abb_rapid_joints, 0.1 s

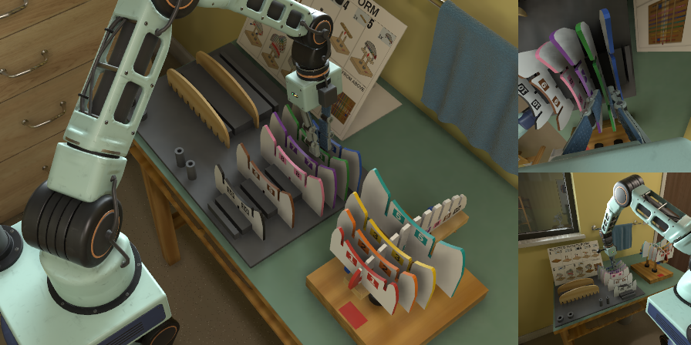R joints -30 50 -25 89 10 47 97, 566 68 110, -1 -21 -98, 100 -1 -1, 17. Torso joints 378. Base. Camera -65 -584 1195, 36 49 -80, 80 -60 -1
MoveAbsJ [-30.3,49.9,-25.0,89.3,9.9,47.3,96.8], vmax, fine, tool0;
g_MoveTo 17.0;
Set_torso [378.1];
Set_base [0.0,0.0,0.0];

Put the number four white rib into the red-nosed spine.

MoveAbsJ [-30.2,50.1,-24.9,89.5,10.0,46.7,96.8], vmax, fine, tool0;
